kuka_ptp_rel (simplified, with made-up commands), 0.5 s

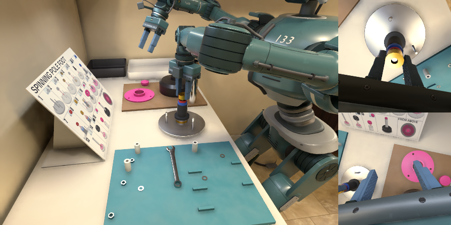R joints 132 71 -114 112 -79 71 15, 476 -300 266, 46 21 -86, 42 -91 0, 71. L joints 103 -2 -96 93 -78 83 -50, 357 -98 138, 1 0 -100, -59 81 -1, 33. Torso joints 358. Base. Camera 517 580 477, -14 -85 -52, -99 16 0

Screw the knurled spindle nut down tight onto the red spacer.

L: PTP_REL {A1 -3.37, A2 0.32, A3 3.17, A4 0.15, A5 -3.23, A6 3.34, A7 -61.69}
L: GRIP(1.5)
